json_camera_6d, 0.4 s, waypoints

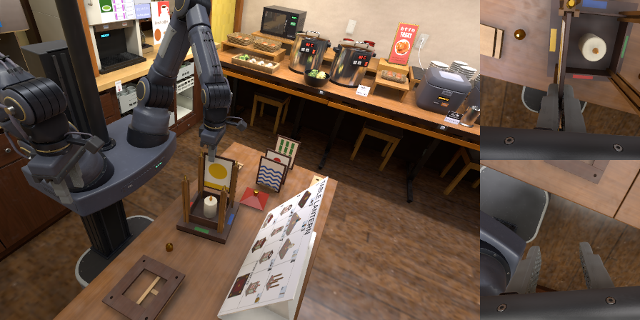R -385 70 594, -11 78 61, 0 62 -79, 42. L -94 -9 876, -12 78 61, -27 57 -78, 4. Base. Camera 772, 11 -78 -61
{"right": {"position": [-0.385, 0.070, 0.594], "rotation": [0.994, 0.092, 0.067, -0.004, 0.617, -0.787], "gripper": 0.042}, "left": {"position": [-0.094, -0.009, 0.876], "rotation": [0.956, 0.255, -0.144, -0.268, 0.568, -0.778], "gripper": 0.004}, "base": [0.000, 0.000, 0.000]}

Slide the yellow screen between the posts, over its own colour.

{"right": {"position": [-0.385, 0.070, 0.594], "rotation": [0.994, 0.092, 0.067, -0.004, 0.617, -0.787], "gripper": 0.042}, "left": {"position": [-0.097, 0.008, 0.889], "rotation": [0.956, 0.254, -0.145, -0.269, 0.567, -0.779], "gripper": 0.006}, "base": [0.000, 0.000, 0.000]}
